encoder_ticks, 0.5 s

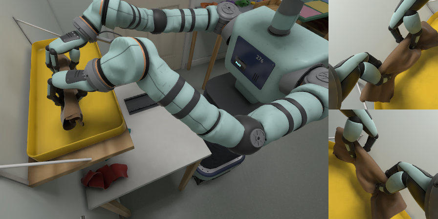R joints 93 34 -39 65 64 -72 49, 731 -70 409, 44 14 -89, 85 25 46, 0, tips 14 31 104, 17 44 106, 4 40 104. L joints 93 26 -32 62 57 -77 50, 729 31 410, 44 -13 -89, -85 24 -46, 0, tips 15 -29 103, 18 -42 105, 4 -40 104. Torso joints 227. Base. Camera 627 338 709, -26 -54 -80, -92 40 3
3103,2436,1606,2791,2782,1225,2606,0,14,31,104,17,44,106,4,40,104,3103,2340,1681,2758,2693,1174,2619,0,15,-29,103,18,-42,105,4,-40,104,227,0,0,2048

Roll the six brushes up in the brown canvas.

3132,2428,1612,2755,2834,1176,2601,0,14,40,101,17,36,103,4,38,103,3133,2332,1694,2717,2745,1134,2606,0,14,-37,101,17,-37,103,4,-39,103,227,0,0,2048
